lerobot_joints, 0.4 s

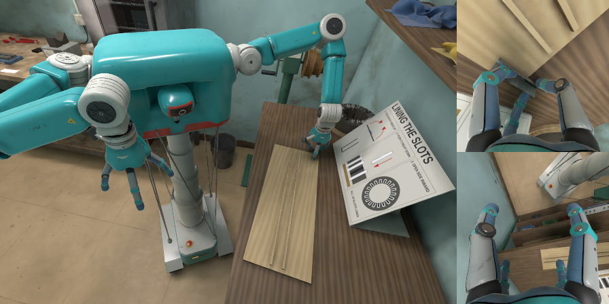R joints 84 43 -54 107 98 -107 -8, 401 -124 1185, 0 0 -100, 0 100 0, 126, tips 0 -73 123, 72 0 123, 0 72 123, -72 0 123. L joints 15 108 -59 118 -98 52 -100, 215 568 929, -11 12 -99, -58 -81 -4, 18, tips 0 15 123, 41 0 123, 0 -16 124, -101 0 104. Torso joints 557. Base. Camera 767 -35 1605, -66 24 -71, 31 95 3
{"right_j1.pos": 84.0, "right_j2.pos": 43.1, "right_j3.pos": -53.7, "right_j4.pos": 106.6, "right_j5.pos": 97.5, "right_j6.pos": -106.9, "right_j7.pos": -8.4, "right_grip.pos": 100, "right_thumb_x.pos": 0.0, "right_thumb_y.pos": -72.6, "right_thumb_z.pos": 123.2, "right_index_x.pos": 72.4, "right_index_y.pos": 0.0, "right_index_z.pos": 123.3, "right_middle_x.pos": 0.0, "right_middle_y.pos": 72.4, "right_middle_z.pos": 123.3, "right_ring_x.pos": -72.4, "right_ring_y.pos": 0.0, "right_ring_z.pos": 123.3, "left_j1.pos": 15.0, "left_j2.pos": 108.0, "left_j3.pos": -59.1, "left_j4.pos": 117.6, "left_j5.pos": -98.5, "left_j6.pos": 51.5, "left_j7.pos": -100.5, "left_grip.pos": 14, "left_thumb_x.pos": 0.0, "left_thumb_y.pos": 15.5, "left_thumb_z.pos": 122.9, "left_index_x.pos": 41.1, "left_index_y.pos": 0.0, "left_index_z.pos": 123.0, "left_middle_x.pos": 0.0, "left_middle_y.pos": -15.5, "left_middle_z.pos": 123.8, "left_ring_x.pos": -101.1, "left_ring_y.pos": 0.0, "left_ring_z.pos": 103.7, "t1.pos": 556.5, "forward.pos": 0.0, "left.pos": 0.0, "turn_left.pos": 0.0}

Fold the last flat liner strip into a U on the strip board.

{"right_j1.pos": 84.1, "right_j2.pos": 43.0, "right_j3.pos": -53.8, "right_j4.pos": 106.5, "right_j5.pos": 97.5, "right_j6.pos": -106.9, "right_j7.pos": -8.4, "right_grip.pos": 100, "right_thumb_x.pos": 0.0, "right_thumb_y.pos": -72.5, "right_thumb_z.pos": 123.2, "right_index_x.pos": 72.3, "right_index_y.pos": 0.0, "right_index_z.pos": 123.3, "right_middle_x.pos": 0.0, "right_middle_y.pos": 72.3, "right_middle_z.pos": 123.3, "right_ring_x.pos": -72.3, "right_ring_y.pos": 0.0, "right_ring_z.pos": 123.3, "left_j1.pos": 15.0, "left_j2.pos": 107.7, "left_j3.pos": -59.2, "left_j4.pos": 117.5, "left_j5.pos": -98.9, "left_j6.pos": 52.1, "left_j7.pos": -100.2, "left_grip.pos": 10, "left_thumb_x.pos": 0.0, "left_thumb_y.pos": 13.5, "left_thumb_z.pos": 123.4, "left_index_x.pos": 41.3, "left_index_y.pos": 0.0, "left_index_z.pos": 123.5, "left_middle_x.pos": 0.0, "left_middle_y.pos": -13.2, "left_middle_z.pos": 122.7, "left_ring_x.pos": -100.8, "left_ring_y.pos": 0.0, "left_ring_z.pos": 103.9, "t1.pos": 556.4, "forward.pos": 0.0, "left.pos": 0.1, "turn_left.pos": 0.0}
